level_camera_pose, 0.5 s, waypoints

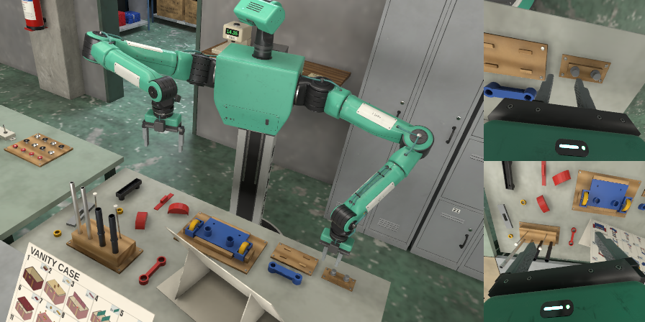R -196 719 1144, 0 100 0, 99 0 -16, 110. L 439 1061 995, 0 100 0, 88 0 -47, 40. Base. Camera 1141, 6 55 83, 99 -10 0
R451680536500600500599500484110 L610765499500600500588500453040 B500500500

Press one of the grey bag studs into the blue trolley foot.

L616766498500600500588500453040
